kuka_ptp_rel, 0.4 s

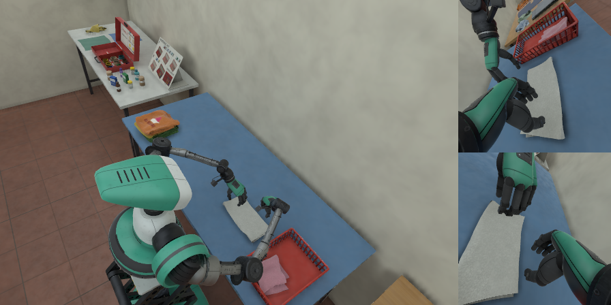R joints 59 21 -45 69 69 -71 -39, 599 -59 91, 1 0 -100, 39 92 0, 44, tips 15 17 124, 21 76 125, 4 76 125, -13 77 122, -28 79 110. L joints 75 48 -82 99 88 -50 -22, 497 80 92, 0 0 -100, -37 93 0, 44, tips 15 -17 125, 21 -76 125, 4 -77 125, -13 -77 122, -27 -79 109. Torso joints 260. Base. Camera -141 -636 1395, 44 56 -70, 83 -56 7

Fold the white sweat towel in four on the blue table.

R: PTP_REL {A1 1.58, A2 -3.00, A3 -0.90, A4 -3.78, A5 2.83, A6 -3.01, A7 -8.03}
L: PTP_REL {A1 -0.52, A2 -3.37, A3 0.35, A4 -1.93, A5 3.30, A6 -2.64, A7 -7.67}
L: GRIP(43.9)
